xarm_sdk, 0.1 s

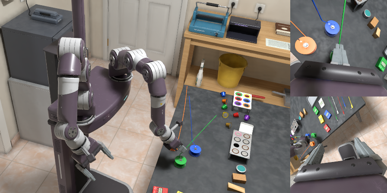R 289 -397 1107, 43 27 -86, -24 -88 -40, 94. L 494 58 883, 54 40 -74, 73 -66 18, 0. Base. Camera 722 -1112 2082, -29 74 -60, 90 42 8
right.set_servo_cartesian([288.9, -397.5, 1106.6, -155.0, -18.5, -23.9])
right.set_gripper_position(850)
left.set_servo_cartesian([493.8, 58.5, 883.2, 166.6, -40.2, 56.8])
left.set_gripper_position(0)
base.move(0.0, 0.0, 0.0)

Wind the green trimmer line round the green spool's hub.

right.set_servo_cartesian([288.6, -398.1, 1106.4, -155.0, -18.5, -23.9])
left.set_servo_cartesian([506.8, 38.5, 878.4, 166.1, -40.3, 56.9])
base.move(0.1, 0.0, 0.0)
